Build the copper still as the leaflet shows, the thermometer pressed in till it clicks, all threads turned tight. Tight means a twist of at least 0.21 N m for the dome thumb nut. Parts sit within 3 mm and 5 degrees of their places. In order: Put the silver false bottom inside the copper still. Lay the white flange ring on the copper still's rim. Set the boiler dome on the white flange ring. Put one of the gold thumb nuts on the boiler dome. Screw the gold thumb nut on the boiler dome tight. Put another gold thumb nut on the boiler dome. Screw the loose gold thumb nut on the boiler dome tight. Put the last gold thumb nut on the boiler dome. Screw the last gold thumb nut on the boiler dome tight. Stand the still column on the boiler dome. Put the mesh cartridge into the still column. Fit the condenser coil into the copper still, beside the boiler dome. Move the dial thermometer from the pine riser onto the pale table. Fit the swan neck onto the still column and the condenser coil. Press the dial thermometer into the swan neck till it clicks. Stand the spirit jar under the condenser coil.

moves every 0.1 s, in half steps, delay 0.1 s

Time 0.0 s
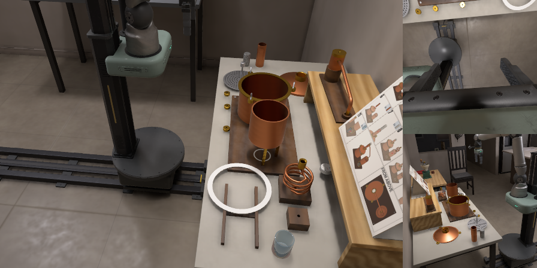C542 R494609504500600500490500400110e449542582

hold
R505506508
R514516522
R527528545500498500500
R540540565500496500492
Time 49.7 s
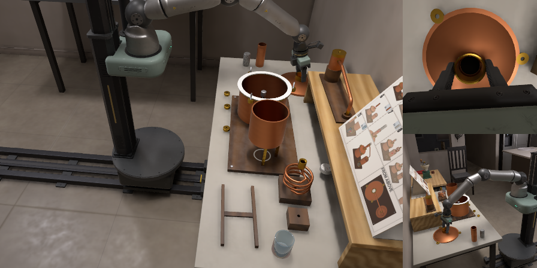C542 R624712595522597504516500401053e531612591

R500500500500500500490
R500500500500500500490
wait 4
R500486500
R498472501
R493460504500500500500
R488456508
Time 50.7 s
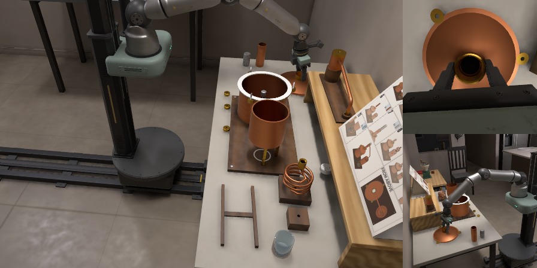C542 R624710595522597504516500401054e530610592

R482450512
R472442511500502500500
R458426509500506500500
R445412503500512500500
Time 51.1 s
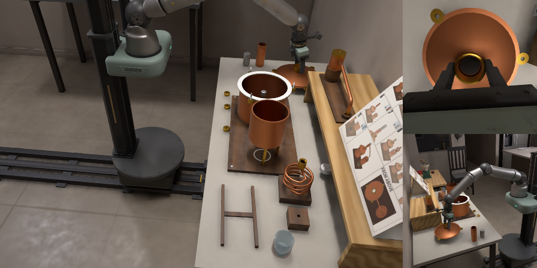C542 R619700597522597504516500401054e527600593

R433404489500518500500
R429404475500524500500
R430408455500528500500
R434416440500530500500
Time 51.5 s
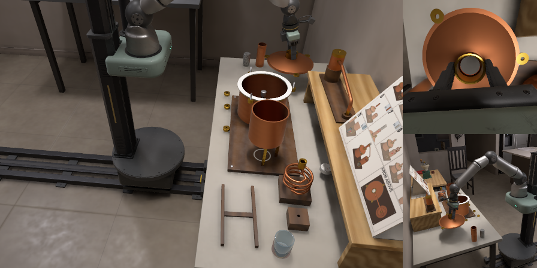C542 R606681595523597501502500400054e514578594

R438428424500532500500
R440438413500534500500
R444448400500534500500
R446458396500532500500
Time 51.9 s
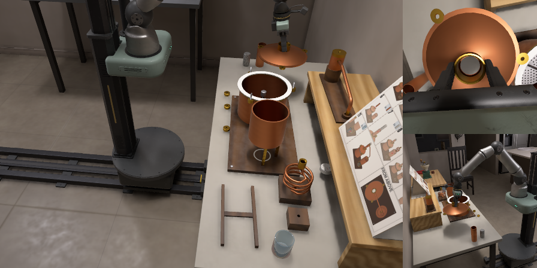C542 R592665580523597495478500402054e500563592

R448468400500530500500
R452474405500528500500
R459480417498522501500
R469486434498516501500
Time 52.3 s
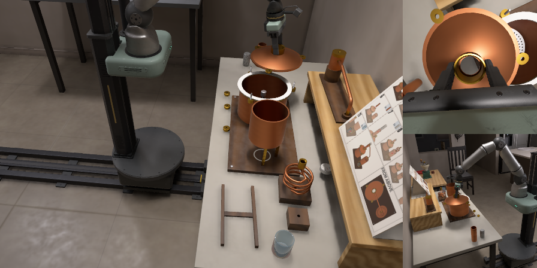C542 R581658558521597491456501410054e492557586

R478490455500512500500
R485492469500508500500
R493494486
R498496497
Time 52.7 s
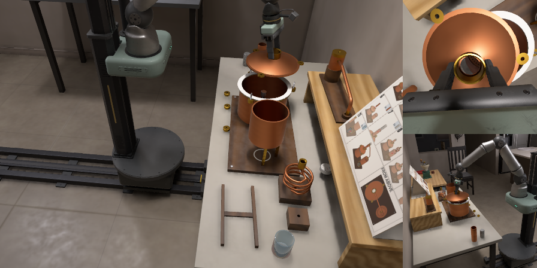C542 R575656546519597488448500415054e490556584

hold
hold
R495496489500502500500
R488496474500504500500
R481500460500504500500
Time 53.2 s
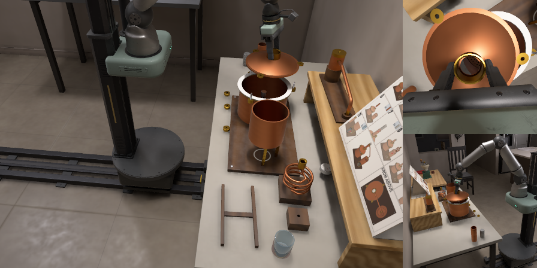C542 R575656545519597488447500415054e490556583

R476504453500504500500
R477512450500506500500
R479520454500506500500
R484526468500506500500
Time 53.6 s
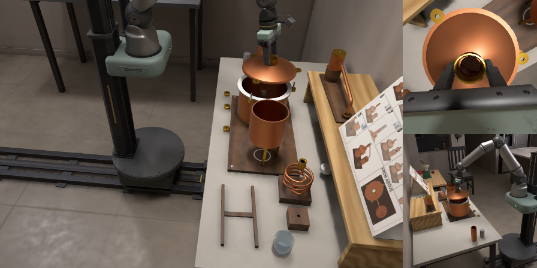C542 R570658536519597488444500417054e489556579

R491526482
R496520493500502500500
R499514498500502500500
R500506500
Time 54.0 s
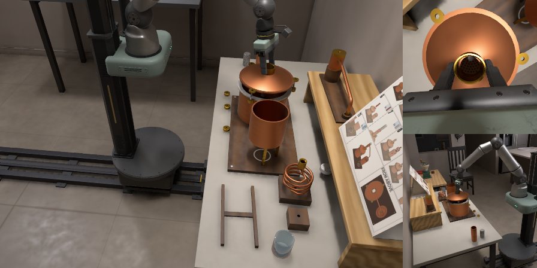C542 R568664531518598487442500419054e491558577

hold
R498496501
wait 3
R500498500
R500502500
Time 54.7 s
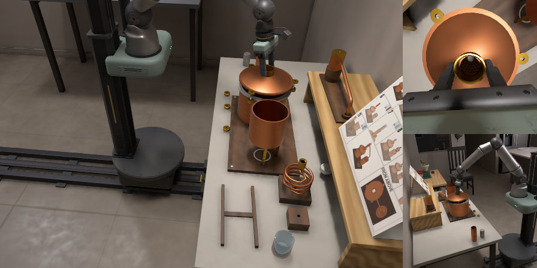C542 R568666531518597487441500419054e492559576

R500506500
R498508501
R498508501
R500506500
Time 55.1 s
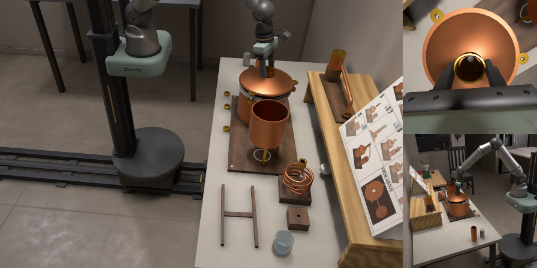C542 R568667531518597487441500419054e493559576

R500506500
R500508500
R498508501
R498506501
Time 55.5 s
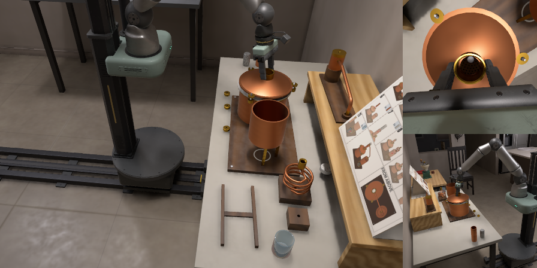C542 R568670531518597487441500419054e494560576

R500504500
R500506500
R500504500
hold
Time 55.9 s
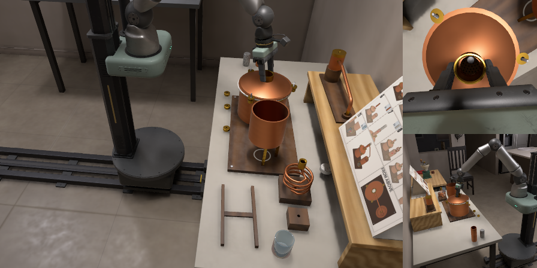C542 R568672531518597487441500419054e495561575

hold
hold
R500498500
R500496500
R498494501
hold
R500496500
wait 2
R498496501
hold
R500500500500500500517
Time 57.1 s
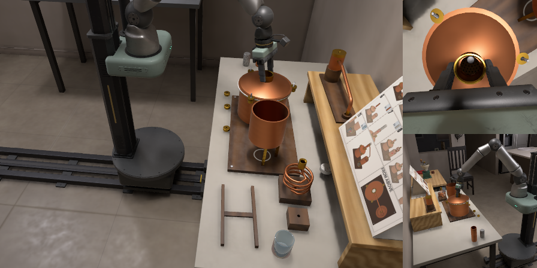C542 R568672531518597487441500419054e495561575

hold
R498500501
hold
R500498500
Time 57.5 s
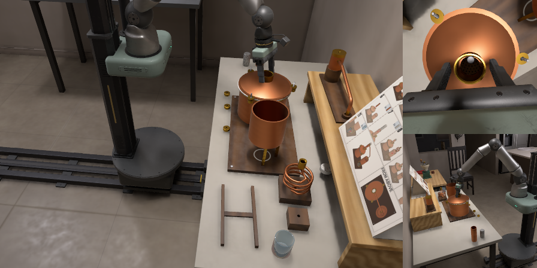C542 R568672531518597487441500419071e495561575

R500482500
R497462499
R487448494
R475448488500496500495
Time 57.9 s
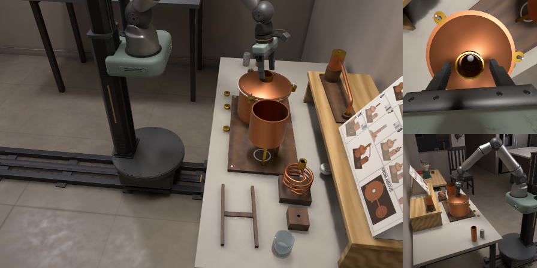C542 R567666531518597487441500419071e493559576

R455464479501490502500
R437486470502486503491
R416510460503478505500
R404528453504470507490
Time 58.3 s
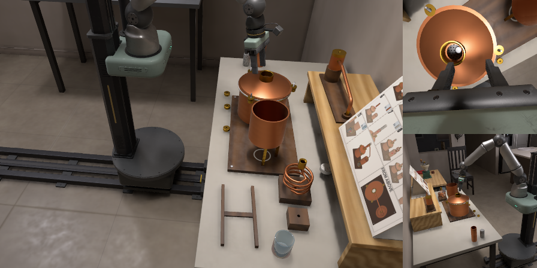C542 R556660525518598489448500414057e484554575

R402548449503468508500
R408568451503466508495
R421586456503468508500
R438600460503470508500
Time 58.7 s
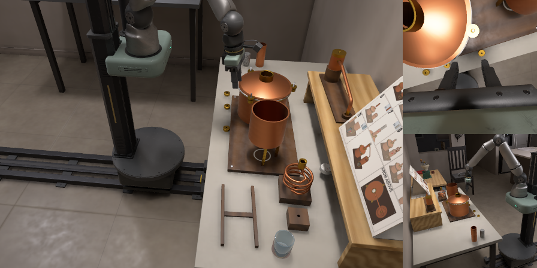C542 R535673514514599496471500404042e478554565

R461610470500474507500
R480610477501480504500
R494596487499488503500
R502578492499494503500
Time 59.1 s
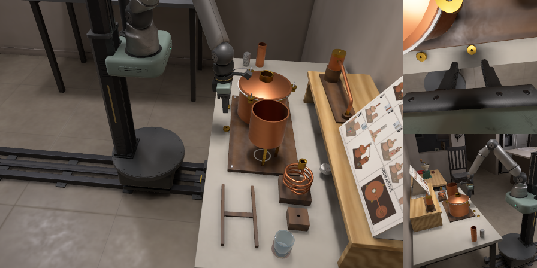C542 R528698508510599499489500401042e485567547

R505556497
R505536497
R502516499
R501504502
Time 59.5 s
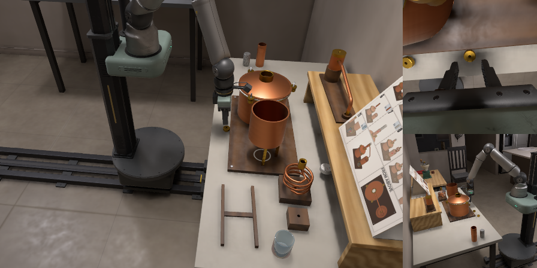C542 R529707507510600499490500400042e488572543

hold
hold
R502516499
R504534499501500497500
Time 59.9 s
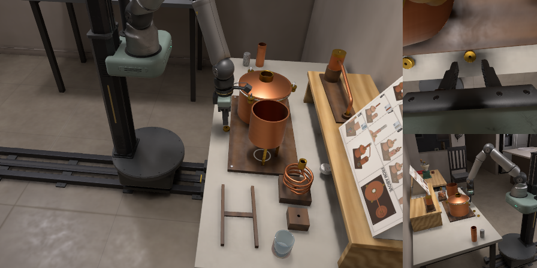C542 R529707507510600499490500401042e489573543

R507544500
R504542499
R504534499
R502522499
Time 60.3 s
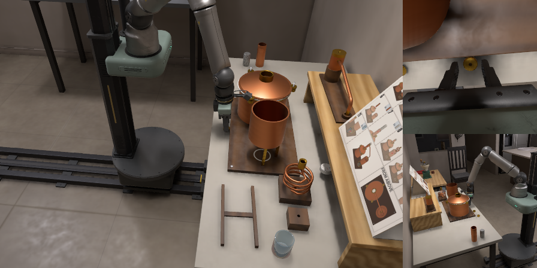C542 R530717507511599499490500401042e491579539

R500510500
hold
hold
R500500500500500500479
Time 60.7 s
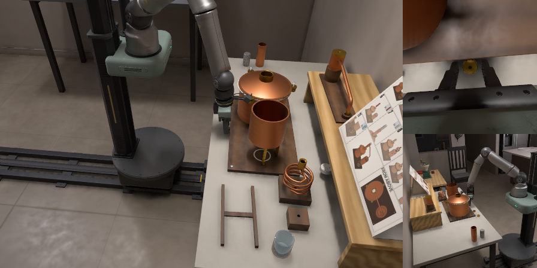C542 R530719507511599499490500401042e492581538

hold
hold
hold
R500500500500500500493
R500500500500500500504
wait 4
R500488500
R499474498
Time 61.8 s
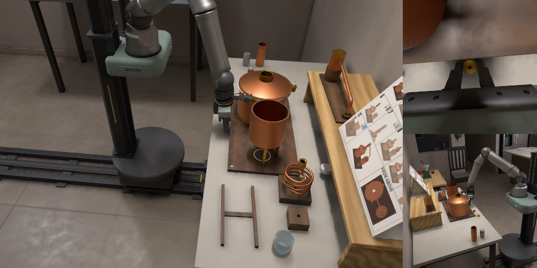C542 R530719507511599499490500401027e492581538

R495466496
R494466494500498500500
R494464494500494500500
R497460495500490500500
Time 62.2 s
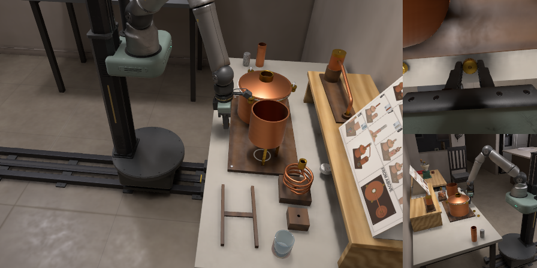C542 R529712507511599499491500400027e489576540

R499444496500480500500
R504426495500466500500
R514412496500452500500
R523404499501442502500
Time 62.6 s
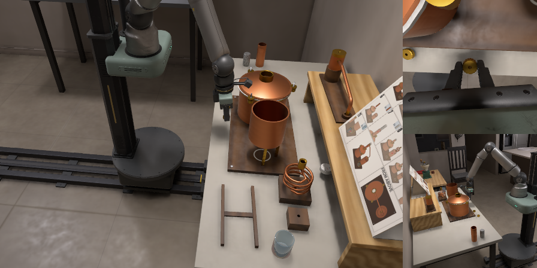C542 R530697506511599501511500401027e481567543

R529406505501436502500
R535410506500434500500
R539418505500434500500
R540428507500438500500
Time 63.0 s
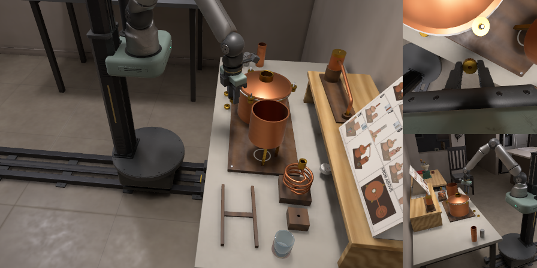C542 R535679506509599506551500414027e476563546

R540442507502446499500
R539456505502452499500
R537474505500460500500
R535486506500470500500
